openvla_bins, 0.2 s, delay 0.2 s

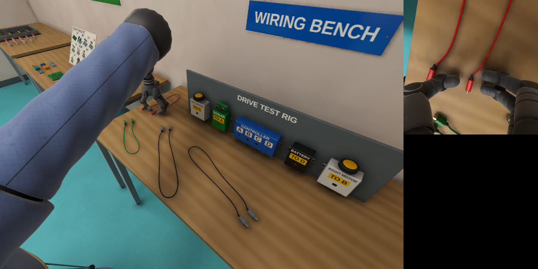R -270 -135 1100, 1 74 67, 93 24 -28, 40, tips 0 -33 159, 15 30 160, -15 30 160. Base. Camera 648, -1 -74 -67

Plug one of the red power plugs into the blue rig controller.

128 128 128 128 128 128 67 128 131 128 128 126 128 128 126 128 128 128 128
